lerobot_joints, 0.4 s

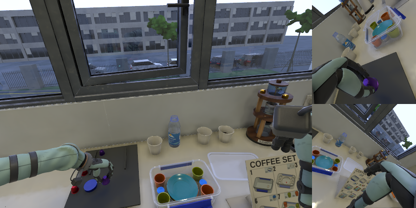R joints 150 66 -94 126 132 -94 117, 363 -78 1212, 0 -1 -100, 100 0 0, 81, tips 13 -10 103, 18 89 104, 3 90 105. L joints 20 91 -33 105 102 -38 -2, 452 416 867, 0 1 -100, -89 46 1, 22, tips 12 -21 105, 18 -55 106, 3 -55 105. Torso joints 239. Base. Camera 151 37 1397, 83 36 -43, 38 -92 -5
{"right_j1.pos": 149.7, "right_j2.pos": 65.9, "right_j3.pos": -93.9, "right_j4.pos": 126.3, "right_j5.pos": 132.1, "right_j6.pos": -93.6, "right_j7.pos": 117.1, "right_grip.pos": 100, "right_thumb_x.pos": 12.6, "right_thumb_y.pos": -10.4, "right_thumb_z.pos": 103.3, "right_index_x.pos": 17.8, "right_index_y.pos": 89.0, "right_index_z.pos": 104.3, "right_middle_x.pos": 3.4, "right_middle_y.pos": 89.6, "right_middle_z.pos": 105.3, "left_j1.pos": 20.0, "left_j2.pos": 91.4, "left_j3.pos": -33.1, "left_j4.pos": 104.8, "left_j5.pos": 102.5, "left_j6.pos": -37.7, "left_j7.pos": -1.7, "left_grip.pos": 27, "left_thumb_x.pos": 12.5, "left_thumb_y.pos": -20.6, "left_thumb_z.pos": 104.8, "left_index_x.pos": 17.8, "left_index_y.pos": -54.6, "left_index_z.pos": 105.8, "left_middle_x.pos": 3.4, "left_middle_y.pos": -55.1, "left_middle_z.pos": 105.0, "t1.pos": 238.9, "forward.pos": 0.0, "left.pos": 0.0, "turn_left.pos": 0.0}

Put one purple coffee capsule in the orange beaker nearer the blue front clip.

{"right_j1.pos": 149.8, "right_j2.pos": 65.9, "right_j3.pos": -93.9, "right_j4.pos": 126.3, "right_j5.pos": 132.2, "right_j6.pos": -93.6, "right_j7.pos": 117.1, "right_grip.pos": 100, "right_thumb_x.pos": 12.6, "right_thumb_y.pos": -10.3, "right_thumb_z.pos": 103.3, "right_index_x.pos": 17.8, "right_index_y.pos": 89.0, "right_index_z.pos": 104.3, "right_middle_x.pos": 3.4, "right_middle_y.pos": 89.6, "right_middle_z.pos": 105.3, "left_j1.pos": 34.8, "left_j2.pos": 82.7, "left_j3.pos": -38.0, "left_j4.pos": 108.5, "left_j5.pos": 83.6, "left_j6.pos": -51.5, "left_j7.pos": 31.8, "left_grip.pos": 9, "left_thumb_x.pos": 13.5, "left_thumb_y.pos": -28.6, "left_thumb_z.pos": 103.4, "left_index_x.pos": 17.1, "left_index_y.pos": -48.0, "left_index_z.pos": 104.1, "left_middle_x.pos": 3.4, "left_middle_y.pos": -54.5, "left_middle_z.pos": 104.3, "t1.pos": 238.9, "forward.pos": 0.0, "left.pos": 0.0, "turn_left.pos": 0.0}
